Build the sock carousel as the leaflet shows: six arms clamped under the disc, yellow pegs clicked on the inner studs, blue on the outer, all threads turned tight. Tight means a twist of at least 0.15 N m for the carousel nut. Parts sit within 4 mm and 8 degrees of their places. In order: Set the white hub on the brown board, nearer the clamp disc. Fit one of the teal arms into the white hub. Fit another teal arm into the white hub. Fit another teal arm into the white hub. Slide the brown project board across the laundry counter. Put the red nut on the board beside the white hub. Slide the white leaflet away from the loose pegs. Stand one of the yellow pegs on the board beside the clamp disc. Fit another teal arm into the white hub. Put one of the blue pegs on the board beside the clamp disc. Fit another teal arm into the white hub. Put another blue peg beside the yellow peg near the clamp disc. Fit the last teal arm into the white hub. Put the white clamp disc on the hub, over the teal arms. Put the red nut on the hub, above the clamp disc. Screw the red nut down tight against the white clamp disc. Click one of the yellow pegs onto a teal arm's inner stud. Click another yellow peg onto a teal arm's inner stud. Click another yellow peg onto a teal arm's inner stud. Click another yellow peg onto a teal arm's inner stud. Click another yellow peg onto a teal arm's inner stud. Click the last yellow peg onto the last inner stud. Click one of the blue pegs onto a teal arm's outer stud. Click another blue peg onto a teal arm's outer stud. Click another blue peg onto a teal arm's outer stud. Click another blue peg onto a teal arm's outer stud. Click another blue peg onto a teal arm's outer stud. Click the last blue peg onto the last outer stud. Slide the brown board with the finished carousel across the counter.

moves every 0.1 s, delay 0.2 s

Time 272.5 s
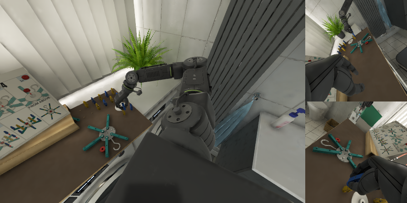C547 R459619349500600501415500447006t513528604i520547605m506546605r491535547l482535542e547556351 L371594236500600500454501411014t512479604i512442605m506464562r492466555l482467550e402541157 E437547

R512529498
R506517498
hold
hold
hold
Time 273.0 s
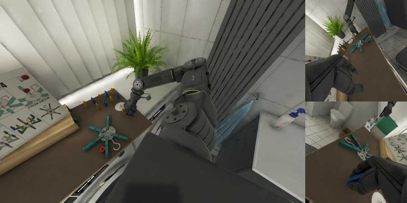C547 R468633348500600499427499431006t513528604i520547605m506546605r491536547l482535542e548558350 L371594236500600500454500411014t512479604i512442605m506464562r492466555l482467550e402541157 E437547

hold
R500500499500499500500
R500500499498497500500
R499501499498496500500
R500503499
R500505499
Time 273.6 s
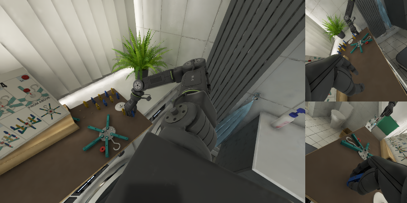C547 R468634348500600499428499430006t513528604i520547605m506546605r491536547l482535542e548558351 L371594236500600500454501411014t512479604i512442605m506464562r492466555l482467550e402541157 E437547

R501506499
R501505499
Rt502513496i498493497m499494498r500501500
hold
hold
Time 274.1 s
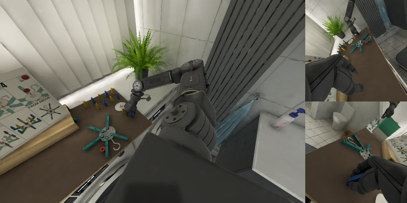C547 R468636348500600497430498429006t513528604i520547605m506546605r491536547l482535542e546560351 L371594236500600500454500411014t512479604i512442605m506464562r492466555l482467550e402541157 E437547

Rt501507499i499496499m500497499
Rt500501500i501500500m501500500r500499500
Rt500499500i500501500m500501500
Rt500499500i500502500m500502500
Rt500498500i500502500m500503500
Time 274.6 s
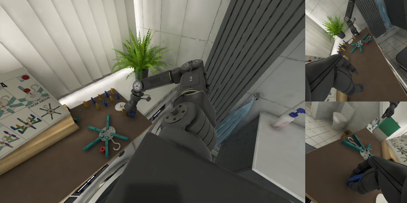C547 R468636348500600498430498429008t513526605i520547605m506547606r491536547l482535542e546560351 L371594236500600500454501411014t512479604i512442605m506464562r492466555l482467550e402541157 E437547

Rt500498500i500503500m500503500
Rt500493500i500509500m500510500r500500502l500499503
Rt500495500r500499503
Rt500498500r500498504l501498505
Rr500499505l500499503
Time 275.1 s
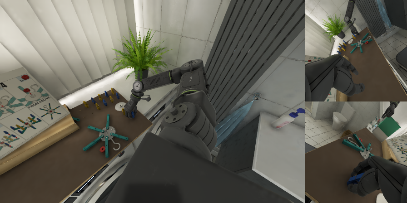C547 R468636348500600497430498429020t513521605i520554605m506555606r491535548l482535544e546560351 L371594236500600500454500411014t512479604i512442605m506464562r492466555l482467550e402541157 E437547

Rl500500502
Rr500501503l500500501
R501491499r500500502l500500501
R501478499l500500501
R501466499
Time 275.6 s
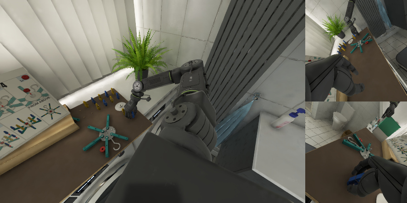C547 R468636348500600497430498429025t513521605i520558605m506559606r492534554l482533548e546560351 L371594236500600500454500411014t512479604i512442605m506464562r492466555l482467550e402541157 E437547

R500459498l501500501
R500464499
R500477499
Rl500499501
R501496499
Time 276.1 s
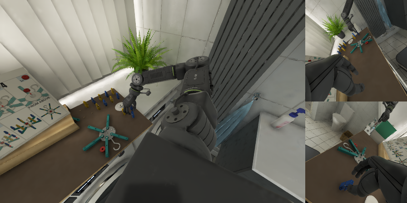C547 R468623348500600498430498429025t513521605i520558605m506559606r492534555l482533549e549556350 L371594236500600500454501411014t512479604i512442605m506464562r492466555l482467550e402541157 E437547

R501498499
hold
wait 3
R500499498
hold
hold
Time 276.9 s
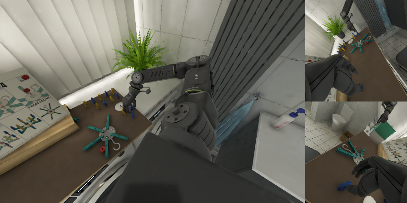C547 R468622348500600498430498429025t513521605i520558605m506559606r492534555l482532550e550555350 L371594236500600500454501411014t512479604i512442605m506464562r492466555l482467550e402541157 E437547

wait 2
Rt500496501i500505501m499497498
Rt500487502i498515502m499485488
Rt500477500i497524500m499480474
Rt500475498i494524498m500483467
Rt500481497i495516497m501494474
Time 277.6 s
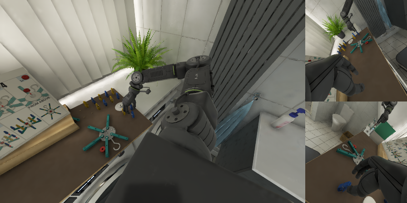C547 R468622348500600498430498429030t513516606i520564607m505552602r492534555l482532550e550555350 L371594236500600500454500411014t512479604i512442605m506464562r492466555l482467550e402541157 E437547

Ri496507498m501499484
Ri498502499
Rm500500496
R498500499499502499500t500502501i500498501
R483501499498513498500t500508501i500493501
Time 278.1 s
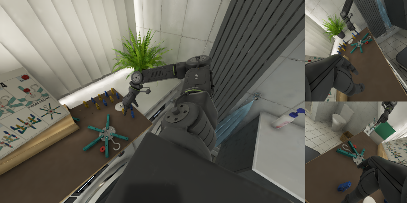C547 R468622348500600498430498429060t513490603i513588604m505537564r492534555l482532550e550555350 L371594236500600500454501411014t512479604i512442605m506464562r492466555l482467550e402541157 E437547

R466502498495526496500t500512501i500488501
R448502498493540495500t500511501i500488500
R437503497490548495500i500490499e466518509
R431502496489553496500t500504499i500490500
R429502496488555498500t500504498i500488500
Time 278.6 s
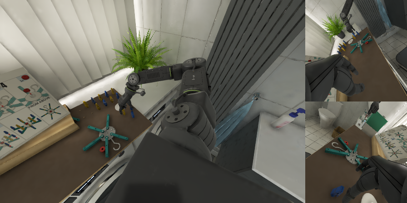C547 R459622348504600493415499447043t513500606i513575606m505537562r492534555l482532550e545558351 L371594236500600500454500411014t512479604i512442605m506464562r492466555l482467550e402541157 E437547

R428502495487556501500t500507499i500489500
R428502495488557503500t500510500i500495500
R429502495488557506500t500511500i500497500
R428501495489557508500t500504500i500499500
R429502494490557510500t500503500i500493499m500500499l500500499
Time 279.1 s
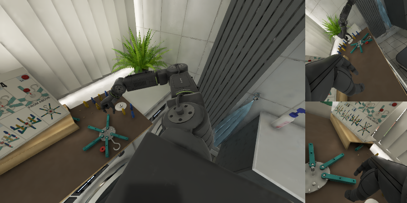C547 R431624346496597475402501520025t513510605i513560605m505537562r492534555l482532550e529566354 L371594236500600500454500411014t512479604i512442605m506464562r492466555l482467550e402541157 E437547

R429502494492557511500i500499500m500499500l500501500
R433505493494554511500t500502500m500500501
R439508493495548511500t500506499i500497499m500500501l501500500e431532466
R452513493497536509500t500503500i500501500
R464515494499525507500t500503500i500498500
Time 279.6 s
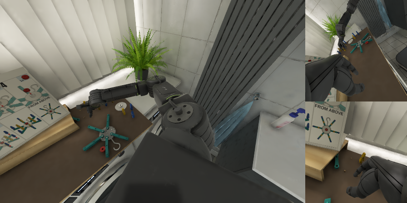C547 R401626344466591476445501583017t513517605i513557605m505536562r492534555l482533550e504579348 L371594236500600500454500411014t512479604i512442605m506464562r492466555l482467550e402541157 E437547

R479512495i500503500
hold
hold
hold
hold
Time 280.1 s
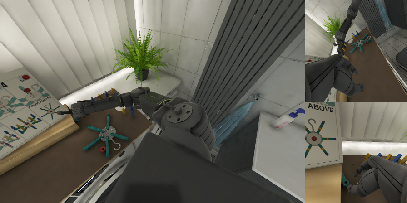C547 R386631343452587487476501597014t513521605i513558605m505537563r492534555l482533550e488587339 L371595236500600500454501411014t512479604i512442605m506464562r492466555l482467550e402541157 E437547

hold
hold
R501499501
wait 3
R497507500500501500500
R493514499
